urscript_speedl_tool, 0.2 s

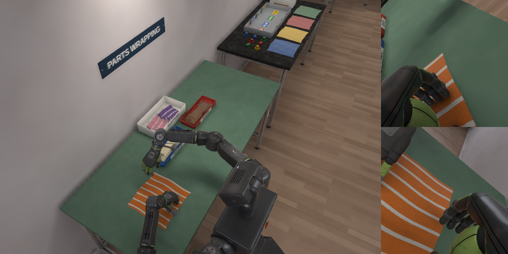R -223 1302 889, 0 100 1, -55 1 -83, 43, tips 15 18 124, 21 76 125, 4 76 125, -13 76 122, -28 78 109. L -116 1392 711, 0 100 0, -56 0 -83, 44, tips 15 -17 125, 21 -76 126, 4 -76 125, -13 -77 122, -28 -78 110. Base. Camera 1407, -1 73 69, 100 1 0

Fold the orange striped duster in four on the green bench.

speedl(in_tool([-0.006, 0.116, 0.048, 0.00, 0.00, 0.00]), a=5) # right
rq_move(141) # right
set_thumb([0.000, 0.000, 0.000]) # right
set_index([0.000, 0.000, 0.000]) # right
set_middle([0.000, 0.000, 0.000]) # right
set_ring([0.000, 0.000, 0.000]) # right
set_little([0.000, 0.000, 0.000]) # right
speedl(in_tool([0.000, 0.002, 0.000, 0.00, 0.00, 0.00]), a=5) # left
rq_move(139) # left
set_thumb([0.000, 0.000, 0.000]) # left
set_index([0.000, 0.000, 0.000]) # left
set_middle([0.000, 0.000, 0.000]) # left
set_ring([0.000, 0.000, 0.000]) # left
set_little([0.000, 0.000, 0.000]) # left
set_base([0.000, 0.000, 0.00])
